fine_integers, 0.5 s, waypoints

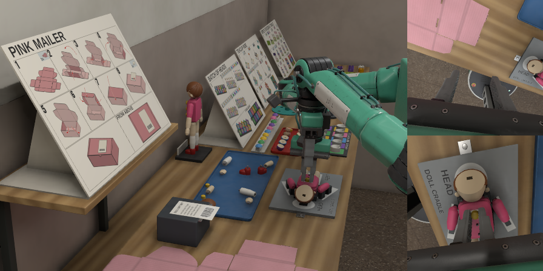R 407 8 76, 1 0 -100, 99 -17 1, 12. L 435 295 256, 0 0 -100, 1 -100 0, 54. Base. Camera 538 1589 773, 11 -93 -34, -99 -12 1
40713,790,7636,23984,20179,128,1250,43504,29491,25624,31392,176,-75,5357,0,0,0

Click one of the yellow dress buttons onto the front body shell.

40685,702,7690,23948,20312,-27,2750,43596,29444,25618,31418,73,-70,5357,-17,36,0
